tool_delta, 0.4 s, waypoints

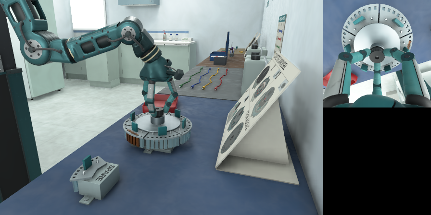R -15 242 688, 0 100 0, -97 0 -23, 33, tips 0 -26 153, 23 13 152, -19 11 152. Camera 350, 0 33 95, 100 0 0

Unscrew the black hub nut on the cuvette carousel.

R501500500500499400483t500529485i466480478m530483479
